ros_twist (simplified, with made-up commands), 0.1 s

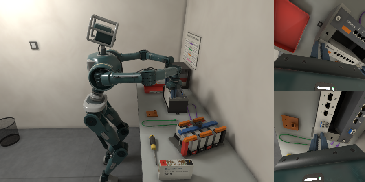R 540 -133 139, 0 0 -100, 89 46 0, 9. L 538 104 139, 0 1 -100, 32 -95 -1, 9. Base. Camera 250 -1205 712, 2 90 -44, 100 -2 0

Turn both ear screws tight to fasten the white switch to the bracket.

right_twist: {linear: {x: 0.000, y: 0.000, z: 0.000}, angular: {x: 0.00, y: 0.00, z: -2.09}}
right_gripper: {position: 0.000}
left_twist: {linear: {x: 0.000, y: 0.000, z: 0.000}, angular: {x: -0.02, y: 0.01, z: -2.11}}
left_gripper: {position: 0.000}
cmd_vel: {linear: {x: 0.000, y: 0.000}, angular: {z: 0.00}}
